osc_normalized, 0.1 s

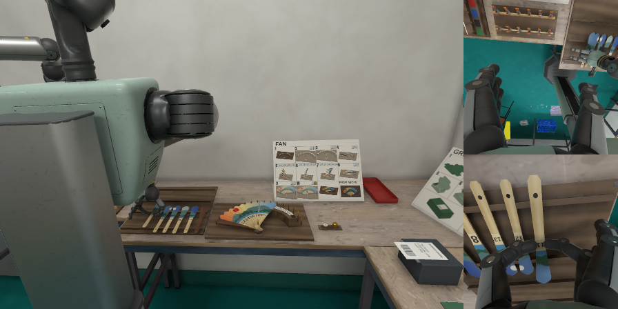R 410 77 29, 0 2 -100, 0 100 2, 9, tips 0 -15 129, 23 89 139, 0 12 131, -23 94 136. L 418 361 415, -1 0 -100, 0 -100 0, 126, tips 0 76 145, 23 -74 147, 0 -74 147, -23 -74 147. Base. Camera -510 -392 632, 94 11 -33, 10 -99 -5

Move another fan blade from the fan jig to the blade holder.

[-0.003, -0.004, -0.017, 0.000, 0.000, 0.000, 1.00, 0.000, 0.000, 0.000, 0.000, 0.000, 0.000, 0.000, 0.000, 0.000, 0.000, 0.000, 0.000, 0.000, 0.000, 0.000, 0.000, 0.000, 0.000, -1.00, 0.000, 0.000, 0.000, 0.000, 0.000, 0.000, 0.000, 0.000, 0.000, 0.000, 0.000, 0.000, 0.000, 0.000, 0.000]
